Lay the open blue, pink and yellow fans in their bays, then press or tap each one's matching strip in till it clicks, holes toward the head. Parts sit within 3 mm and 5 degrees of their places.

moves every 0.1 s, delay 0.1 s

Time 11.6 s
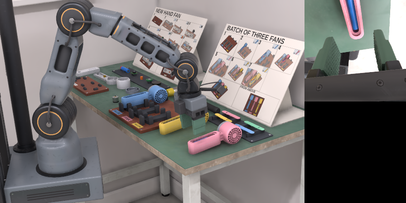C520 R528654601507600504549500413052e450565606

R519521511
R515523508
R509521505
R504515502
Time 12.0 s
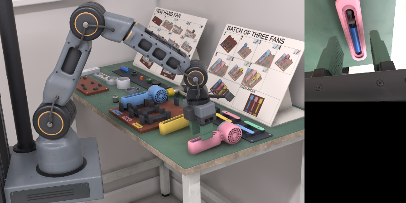C520 R534662604507600504549500413040e457569606

R501508500
hold
hold
R499499500500500500460
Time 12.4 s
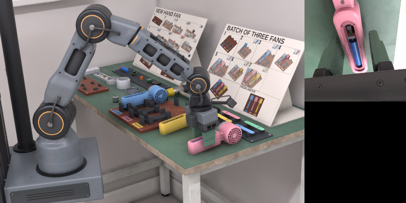C520 R536667605507600504549500413040e460570606

hold
hold
hold
hold
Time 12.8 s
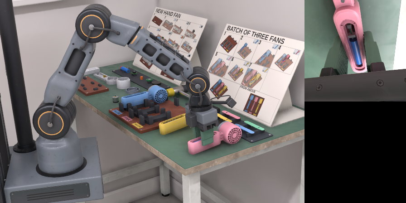C520 R535666605507600504549500413027e460570606

hold
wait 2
R500486501
R498472504
R491465513500500501500
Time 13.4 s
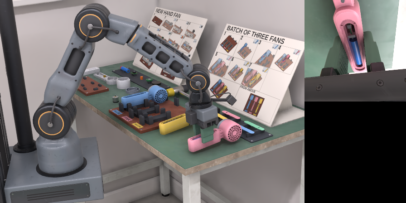C520 R535660606507600504549500413026e457568606

R485466522
R479472531499500501500
R475480537
R474487541500500501500
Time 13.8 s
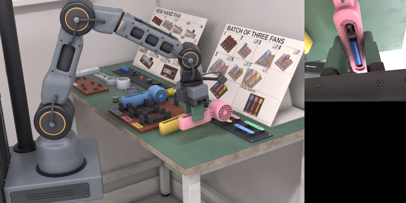C520 R527648619506600503549500413026e446564610

R473492542500499502500
R473496542
R473497542500500501500
R472497542500500501500
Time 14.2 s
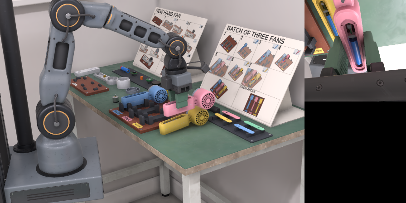C520 R515646637504600501550500413026e438562613

R472498542500500501500
R472498542500500502500
R473498543
R473498543500499501500
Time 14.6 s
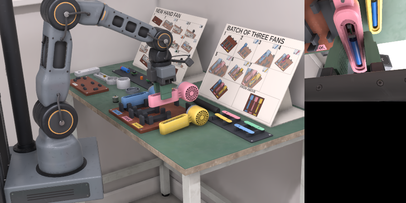C520 R503645656502600500550500413026e435562615

R473500542500499501500
R474502541500500501500
R476505538500500501500
R481511529
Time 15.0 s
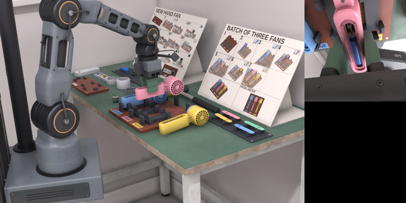C520 R492646674500600499550499414026e435562619

R488514519
R495512509
R499507503
R500503500
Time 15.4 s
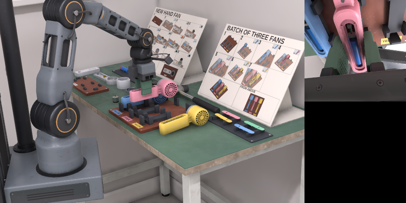C520 R489650679500600499550499414026e437563622

hold
hold
R502508500
R503517500
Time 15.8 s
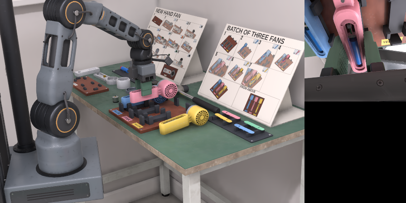C520 R489652679500600500550500414026e437564623

R502520500
R500518500
R500514500
R500511500500500500518
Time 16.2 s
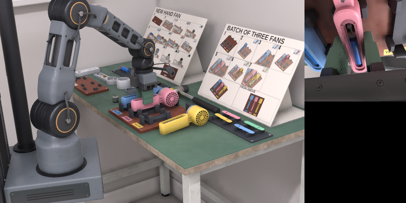C520 R490660679500600499550500414026e440565626

hold
hold
hold
R500500500
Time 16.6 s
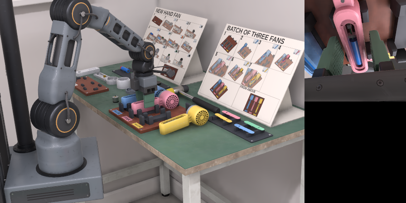C520 R490662679500600499550500414044e441565627

hold
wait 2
R501487497500500500508
R504475491501500500500
R510476476501500499500
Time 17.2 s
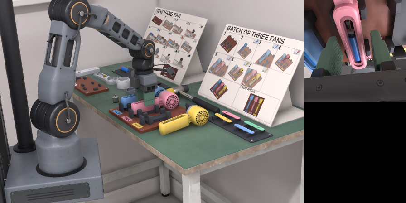C520 R490658678500600500550500414044e440565626

R517485462501500498500
R520493455501500497500
R520500453501499497500
R520504453501499497500
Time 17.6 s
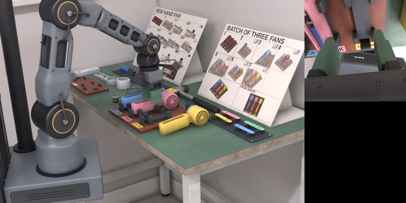C520 R498652659504600502551500414052e434562615

R519504455501500497500
R516503462501500498500
R513503471
R508503482
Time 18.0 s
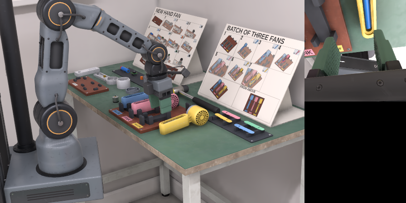C520 R505653642506600505551501414052e433561612

R504502491
R502501496
hold
R500500500
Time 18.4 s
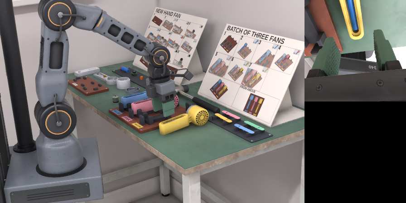C520 R506654639506600504551500414052e433561612

hold
R501501501500500499488
R508506505
R515513509
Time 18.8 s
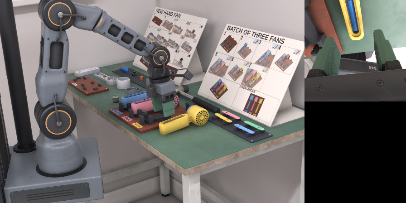C520 R507655640507600504551500414052e435562612

R517520511
R514523509
R509520506
R504515503
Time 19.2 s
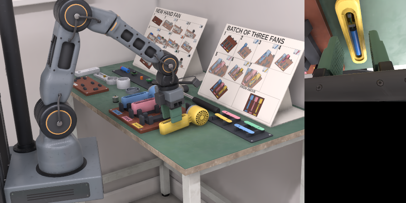C520 R513664644507600504551500414040e445564617

R501507501
hold
R500500499
R500500499500500500460
R500500500
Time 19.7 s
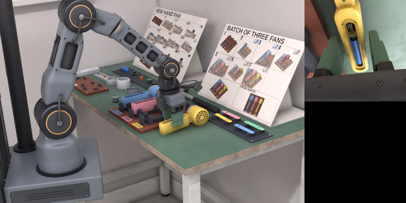C520 R514666644507600504551500414040e447565617

hold
hold
hold
hold
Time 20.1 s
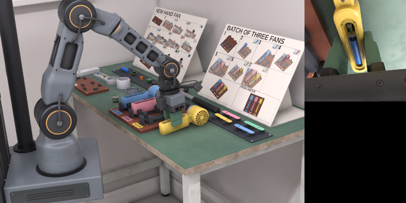C520 R514666644507600504551500414027e447565617

hold
hold
R500488500
R499474501500500501500
R497464503499500502500
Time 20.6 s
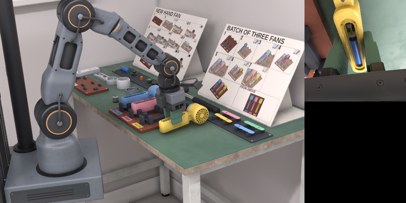C520 R513661644506600504551500414026e444564616

R494460507499501502500
R486465515499501502500
R479475524498500503500
R475490529498500503500
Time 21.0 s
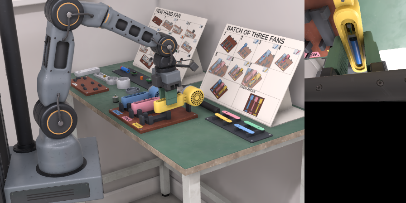C520 R508646651503600501551500414026e437562615

R475502529499500503500
R480508523
R487511516500500501500
R494510508
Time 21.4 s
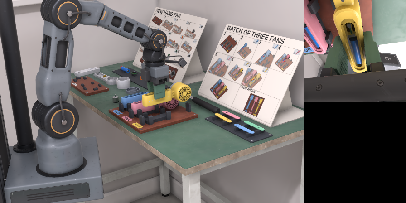C520 R499649661500600500551500414026e436562617

R498507503
R500503500
hold
hold
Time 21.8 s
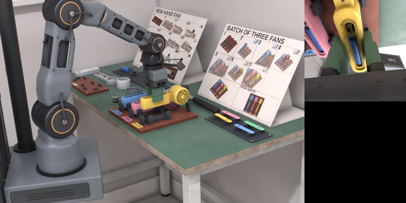C520 R499651662500600500551500414026e437562618

hold
R501508500
R502516501
R502520501500501499500
R500518500
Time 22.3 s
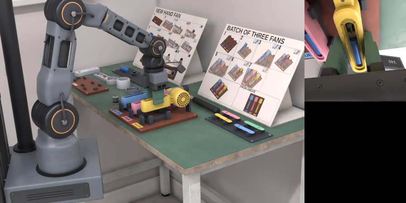C520 R500655662500600500550500414026e439563619

R500514500
R500510500500499500518
hold
R500501500500500500500
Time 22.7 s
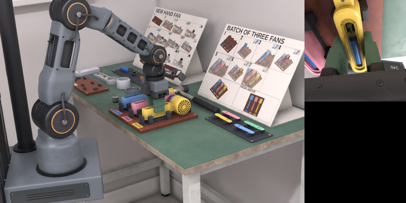C520 R500661662500600500550499414026e441564621

R500500500
hold
hold
hold
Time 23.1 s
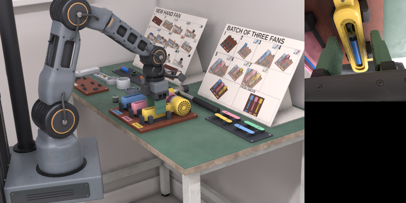C520 R499661662500600499550499414044e441564621

hold
R504487498500499500500
R509476495500496500500
R517478490500491500500
R525487487500485500486
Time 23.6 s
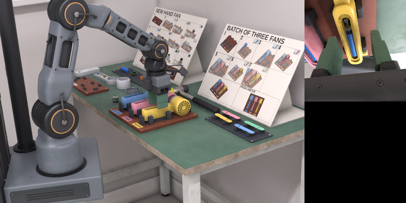C520 R503654660500600500556500417044e440563619

R529494487500483500500
R528497487500482500500
R526499487499482500500
R526500487500482499500
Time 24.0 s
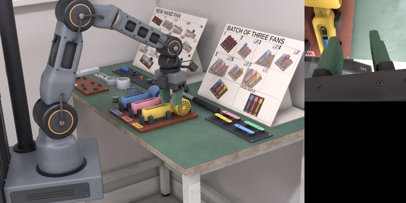C520 R516652654500600500577500436033e447565619

R527501487500482499500
R527502487500482500500
R526503487500483500500
R526503487500483500500
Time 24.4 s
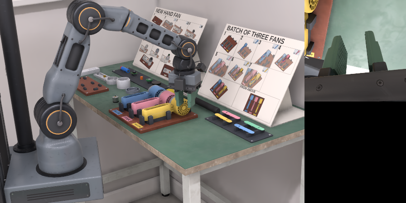C520 R527653648500600500591500459030e454568620

R527502487499482499500
R527502487499482499500
R526503487500482500500
R526503487500482500500
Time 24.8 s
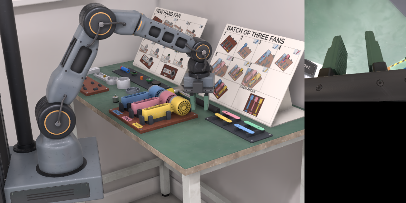C520 R539654642500600500599500485030e463572619

R527503487500482500500
R526503487500482500500
R526503487500483499500
R526503487500483499500
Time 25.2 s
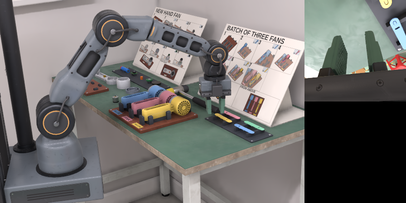C520 R550656636500600500599500513030e471578618

R527503487500482500500
R527503487499482500500
R527504487499483499500
R527505487500484499500
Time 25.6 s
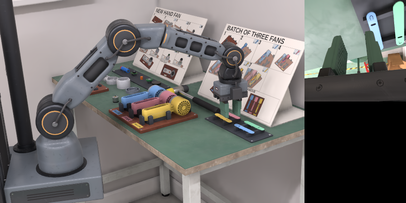C520 R562657630500600500592500539030e480586617

R525507487500488500500
R521508489500492500500
R513508494
R505507498
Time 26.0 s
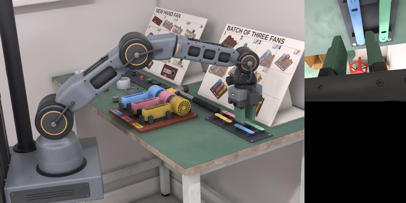C520 R571661625499600500586500551030e488595615

R501504500
R499501500500500500500
hold
hold
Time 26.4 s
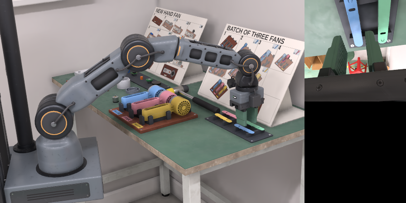C520 R571661625500600500586500551030e488595615

R500506504500500500497
R500512506
R500515505
R500513502500500500497
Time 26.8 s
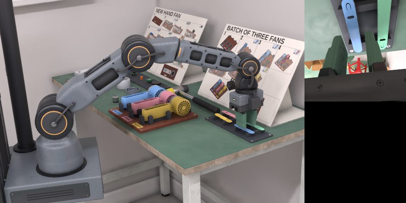C520 R571666627500600500586500551027e488596616

R499509500500500500497
R500505500
R500501500500500499497
hold
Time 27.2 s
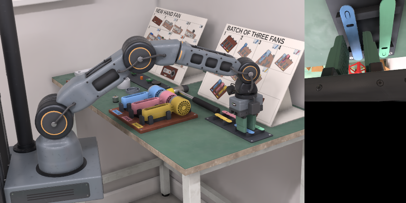C520 R571668627500600500586500551021e489597616

hold
R500500500500500500497
hold
R500500500500500500497
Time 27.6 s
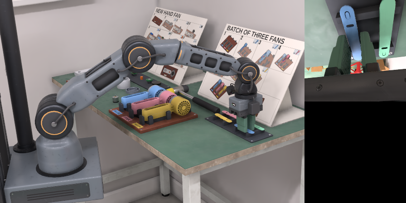C520 R571668627500600500586500551018e489597616

hold
R500500500500500500497
hold
R500500500500500500497
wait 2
R498486501500502500500
R494473504500504500500
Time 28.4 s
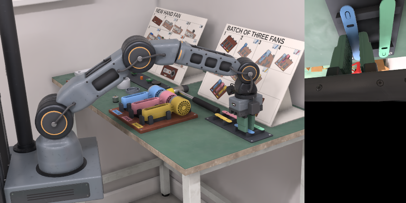C520 R571668627500600500586500551015e488596616

R483469512500508500500
R473473519500513501500
R467479523500516500500
R465487524500518500500
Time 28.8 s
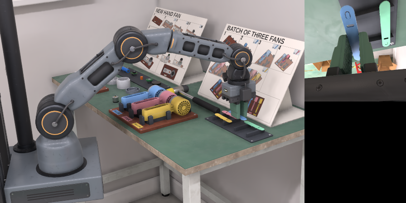C520 R562655633500600500593500537015e478585619

R464492524500518500500
R464494525501518501500
R464496525501518501500
R464498525500518500500
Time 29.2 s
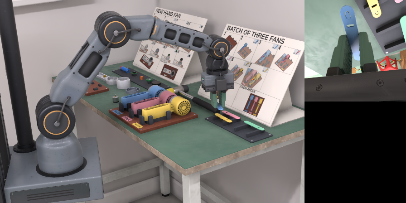C520 R547652644500600500599500510015e467575621

R464498525500518500500
R464498525500517501500
R464498525500517501500
R465497525500518500500
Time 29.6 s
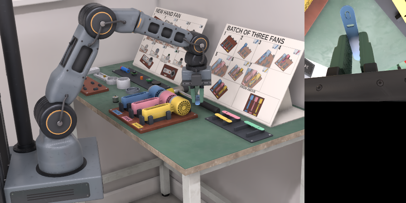C520 R531651656500600499599500483015e456570624

R465497525501518500500
R464498525501518501500
R464498525500518501500
R464498525500518501500
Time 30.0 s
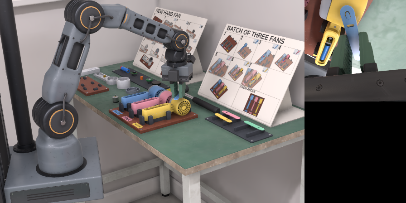C520 R515650667500600500590500457015e448567625

R465498525500518500500
R465498525500517500500
R464498525501517501500
R464498525501518501500
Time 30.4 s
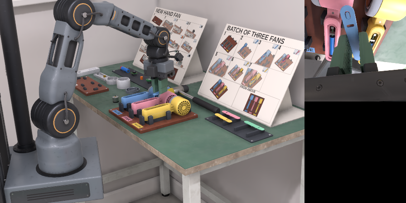C520 R502649677501600499577499437015e443565625

R463500525500518501500
R463502526500517501500
R466506524501514500500
R472510520501509500500
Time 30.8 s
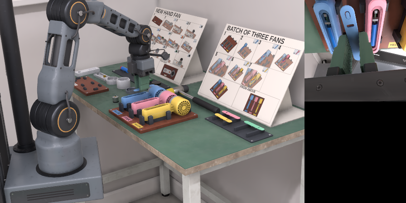C520 R484649690500600499556499417015e437565628

R483513512500505501500
R494513505
R500508501
hold
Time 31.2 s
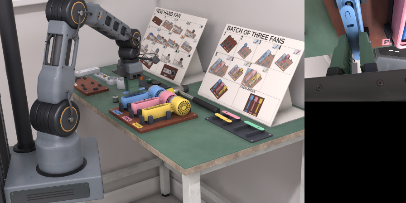C520 R477654695499600499550499413015e437565631

hold
hold
R501505500
R501509500501499500500
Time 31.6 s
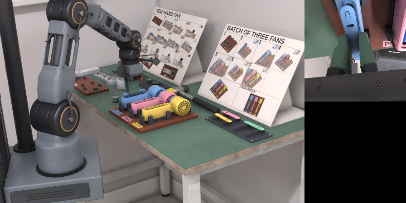C520 R478655695499600499550500413015e438566631

R501508500
R500504499500500500511
hold
hold
